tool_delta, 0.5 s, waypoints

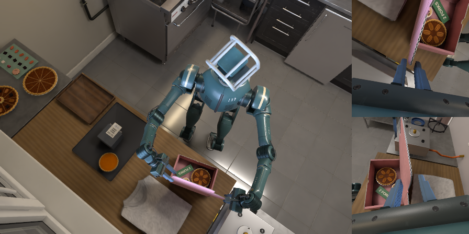R 25 1190 170, 65 61 -45, -32 -31 -89, 35. L 317 1294 66, -35 93 12, 30 -1 95, 17. Base. Camera 1492, 3 92 38, 100 -4 0

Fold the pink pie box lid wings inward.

R500489529482500479474 L517500518501500498483 B500500500
